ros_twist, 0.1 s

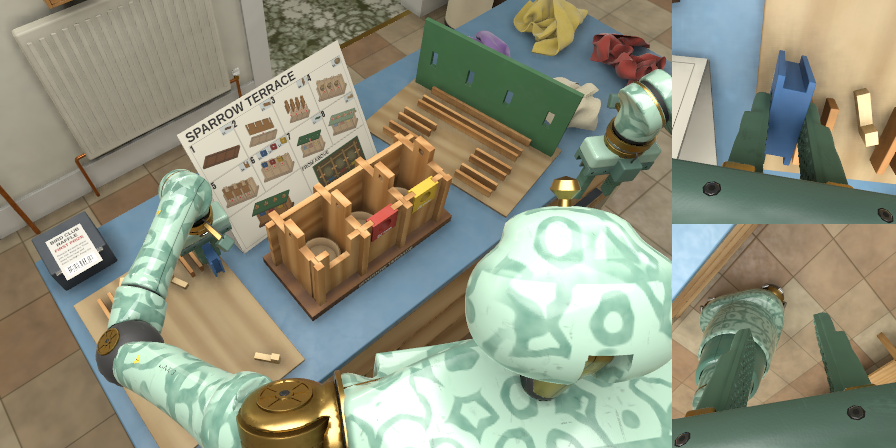R 415 -322 264, 1 0 -100, -1 -100 0, 44. L 499 394 69, 1 0 -100, -46 89 0, 21. Base. Camera -79 210 1005, 55 -8 -83, -14 -99 0

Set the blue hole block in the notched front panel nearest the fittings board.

right_twist: {linear: {x: 0.000, y: 0.000, z: 0.000}, angular: {x: 0.00, y: 0.00, z: 0.00}}
right_gripper: {position: 0.044}
left_twist: {linear: {x: -0.107, y: -0.085, z: 0.118}, angular: {x: 0.01, y: -0.03, z: -0.61}}
left_gripper: {position: 0.000}
cmd_vel: {linear: {x: 0.000, y: 0.000}, angular: {z: 0.00}}
